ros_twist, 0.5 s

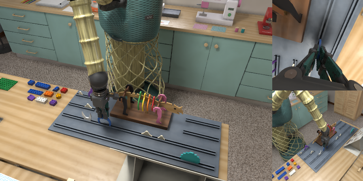R 633 -494 94, 0 0 -100, 71 -70 0, 6. Base. Camera 1408 -691 935, -68 33 -66, 45 89 -1

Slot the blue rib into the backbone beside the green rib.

twist: {linear: {x: -0.003, y: 0.000, z: 0.097}, angular: {x: 0.00, y: 0.00, z: -0.25}}
gripper: {position: 0.000}
cmd_vel: {linear: {x: 0.000, y: 0.000}, angular: {z: 0.000}}
